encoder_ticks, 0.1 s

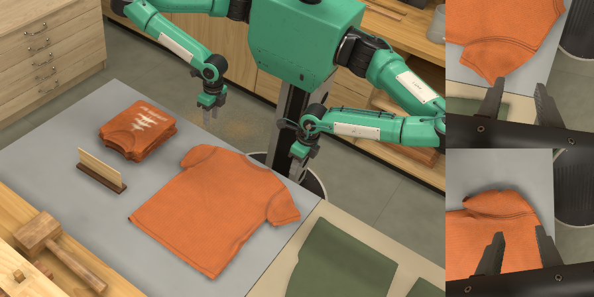R joints 101 39 -115 137 -101 70 7, 380 -129 153, 5 4 -100, -100 -2 -5, 40. L joints 103 57 -119 139 77 -70 -6, 384 221 153, 6 -4 -100, -100 0 -6, 40. Torso joints 672. Base. Camera 1434 567 1304, -60 -36 -72, -58 81 8
3192,2493,739,3602,893,2840,2131,40,3215,2694,698,3633,2923,1247,1975,40,672,0,0,2048

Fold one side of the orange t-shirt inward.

3196,2493,739,3590,900,2841,2099,40,3209,2677,703,3629,2922,1246,2005,40,672,0,0,2048
